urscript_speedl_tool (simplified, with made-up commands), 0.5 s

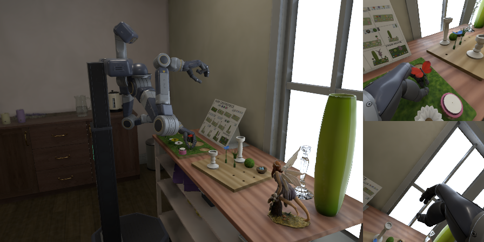R 106 124 1348, 60 77 23, 71 -64 28, 30, tips 14 24 125, 24 69 125, 7 69 125, -10 40 66, -22 39 60. L 51 593 1617, 10 86 -50, -99 4 -13, 3, tips 14 -36 124, 24 -54 125, 6 -55 125, -10 -43 56, -22 -42 51. Base. Camera 638, 0 25 97, 100 2 0

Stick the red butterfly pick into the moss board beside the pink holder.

right: speedl(in_tool([0.000, 0.000, -0.001, 0.00, 0.00, 0.00]), a=5)
right: rq_move(176)
right: set_thumb([0.000, 0.000, 0.000])
right: set_index([0.000, 0.000, 0.000])
right: set_middle([0.000, 0.000, 0.000])
right: set_ring([0.000, 0.000, 0.000])
right: set_little([0.000, 0.000, 0.000])
left: speedl(in_tool([-0.010, 0.001, 0.017, 0.00, 0.00, 0.00]), a=5)
left: rq_move(255)
left: set_thumb([0.001, -0.012, -0.006])
left: set_index([0.000, 0.003, -0.002])
left: set_middle([0.001, 0.005, -0.003])
left: set_ring([0.000, 0.000, 0.000])
left: set_little([0.000, 0.000, 0.000])
set_base([0.000, 0.000, 0.000])
